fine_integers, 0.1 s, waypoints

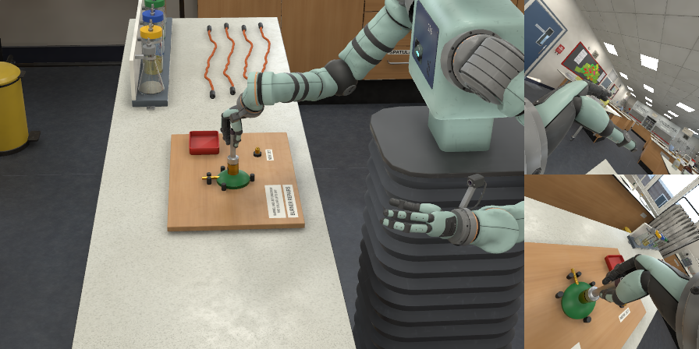R 468 -187 131, 0 0 -100, 54 -84 0, 8, tips 13 29 105, 20 49 105, 6 50 105. L 233 486 356, 92 -37 11, -32 -90 -30, 81, tips 13 10 103, 18 -89 104, 3 -89 105. Base. Camera 555 1698 1145, -7 -86 -51, -100 8 1
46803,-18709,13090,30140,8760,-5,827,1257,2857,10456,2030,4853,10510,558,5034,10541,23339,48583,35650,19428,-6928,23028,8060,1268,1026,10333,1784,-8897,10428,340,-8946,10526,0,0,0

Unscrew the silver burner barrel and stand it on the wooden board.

46794,-18746,13094,29307,11249,-13,0,1360,3502,10222,1949,4292,10408,509,4496,10363,23334,48584,35654,19441,-6960,23030,8060,1267,1024,10334,1784,-8896,10429,340,-8945,10527,-2,-9,0
